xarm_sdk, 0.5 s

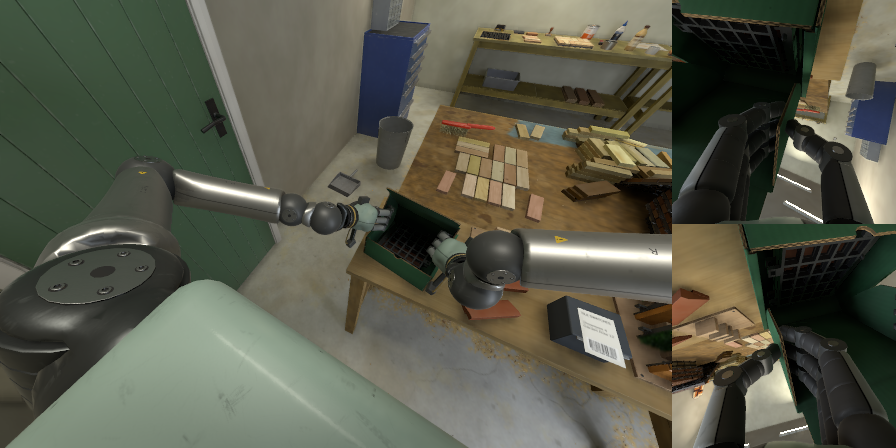R 551 -47 173, 77 13 -62, 1 98 22, 0, tips 0 -11 144, 23 3 145, 0 4 146, -23 6 147. L 586 147 163, 79 -38 -48, 34 93 -17, 0, tips 0 10 144, 23 -6 146, 0 -6 146, -23 -7 146. Base. Camera 120 41 670, 55 32 -77, 50 -86 0
right.set_servo_cartesian([551.3, -46.9, 173.3, 160.4, 48.9, 164.2])
right.set_gripper_position(0)
right.move_thumb(0.0, -11.4, 144.1)
right.move_index(23.0, 2.8, 144.9)
right.move_middle(0.0, 4.4, 146.5)
right.move_ring(-23.0, 6.2, 146.8)
left.set_servo_cartesian([586.3, 146.6, 163.0, -160.6, 59.7, 176.8])
left.set_gripper_position(0)
left.move_thumb(0.0, 9.6, 144.3)
left.move_index(23.0, -5.7, 145.9)
left.move_middle(0.0, -6.4, 146.5)
left.move_ring(-23.0, -6.8, 146.3)
base.move(0.0, 0.0, 0.0)

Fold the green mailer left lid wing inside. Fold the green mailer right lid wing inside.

right.set_servo_cartesian([551.1, -47.3, 171.6, 160.1, 50.2, 164.5])
right.move_thumb(0.0, 0.1, 138.3)
right.move_index(23.0, -3.4, 141.9)
right.move_middle(0.0, -1.7, 143.2)
right.move_ring(-23.0, -1.5, 143.1)
left.set_servo_cartesian([585.5, 146.3, 160.7, -160.5, 61.4, 176.2])
left.set_gripper_position(1)
left.move_thumb(0.0, -2.7, 138.8)
left.move_index(23.0, 2.9, 141.1)
left.move_middle(0.0, -0.7, 144.2)
left.move_ring(-23.0, -0.5, 143.4)
base.move(0.0, -0.1, 0.0)
